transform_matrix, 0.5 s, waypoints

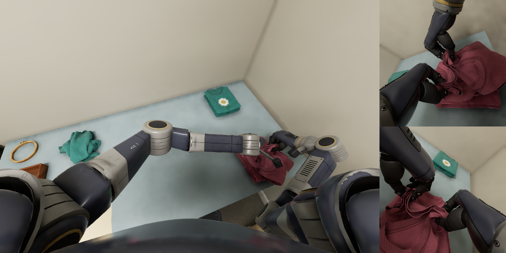R 381 -401 94, -3 10 -99, 95 30 0, 2, tips 18 33 125, 21 50 126, 4 50 126, -12 46 121, -28 49 109. L 353 -303 96, -7 -7 -99, -71 70 0, 1, tips 14 -39 124, 22 -53 126, 5 -57 124, -12 -47 120, -27 -51 109. Base. Head 0 58. Camera 102 -2 730, 53 0 -85, 0 -100 0
right matrix: -0.295 0.955 -0.031 0.381 0.950 0.297 0.100 -0.401 0.105 0.000 -0.994 0.094; gripper: 0.002; thumb: 0.018 0.033 0.125; index: 0.021 0.050 0.126; middle: 0.004 0.050 0.126; ring: -0.012 0.046 0.121; little: -0.028 0.049 0.109
left matrix: -0.700 -0.711 -0.073 0.353 -0.707 0.703 -0.069 -0.303 0.100 0.003 -0.995 0.096; gripper: 0.001; thumb: 0.014 -0.039 0.124; index: 0.022 -0.053 0.126; middle: 0.005 -0.057 0.124; ring: -0.012 -0.047 0.120; little: -0.027 -0.051 0.109
base: 0.000 0.000 0.000
head: -0.001 1.012

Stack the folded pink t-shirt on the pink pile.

right matrix: -0.310 0.950 -0.030 0.393 0.945 0.312 0.102 -0.396 0.107 0.004 -0.994 0.081; gripper: 0.000; thumb: 0.016 0.053 0.119; index: 0.020 0.039 0.121; middle: 0.005 0.046 0.123; ring: -0.012 0.045 0.121; little: -0.028 0.048 0.109
left matrix: -0.685 -0.725 -0.073 0.365 -0.721 0.689 -0.075 -0.299 0.105 0.002 -0.995 0.083; gripper: 0.000; thumb: 0.019 -0.070 0.109; index: 0.019 -0.033 0.117; middle: 0.005 -0.050 0.121
